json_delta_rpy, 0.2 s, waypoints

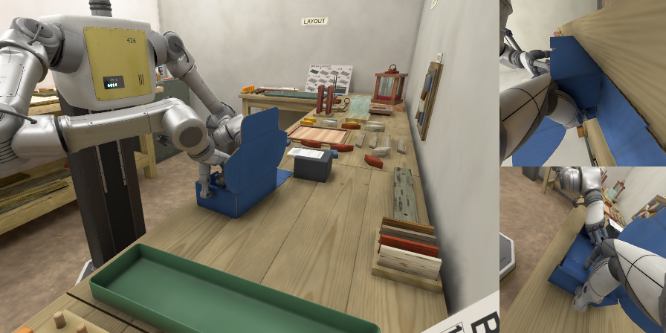R 580 -77 48, 0 1 -100, 1 100 1, 25, tips 15 23 122, 17 80 123, 7 47 78, -11 44 69. L 619 113 32, 86 4 -51, -5 100 0, 0, tips 18 -44 133, 26 -57 135, 7 -57 135, -11 -47 60. Base. Camera 1046 -610 407, -52 77 -37, 83 56 0

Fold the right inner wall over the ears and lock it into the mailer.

{"right": {"position": {"x": 0.1, "y": -2.4, "z": -4.8}, "rotation": {"roll": -5.6, "pitch": 0.2, "yaw": 0.0}, "grip": 0.07, "thumb": {"thumb_x": 0.0, "thumb_y": 4.5, "thumb_z": -0.5}, "index": {"index_x": 0.0, "index_y": -3.5, "index_z": -0.6}, "middle": {"middle_x": 0.0, "middle_y": 0.0, "middle_z": -0.9}, "ring": {"ring_x": 0.0, "ring_y": 0.0, "ring_z": 0.1}}, "left": {"position": {"x": 1.1, "y": 1.0, "z": -6.7}, "rotation": {"roll": 0.2, "pitch": -0.6, "yaw": 0.0}, "thumb": {"thumb_x": 5.0, "thumb_y": -37.1, "thumb_z": -21.0}, "index": {"index_x": -5.9, "index_y": 19.8, "index_z": -10.0}, "middle": {"middle_x": -2.2, "middle_y": 17.8, "middle_z": -11.3}, "ring": {"ring_x": 0.0, "ring_y": -0.1, "ring_z": 0.0}}, "base": {"forward": 0.2, "left": -0.3, "turn_left": 0.0}}
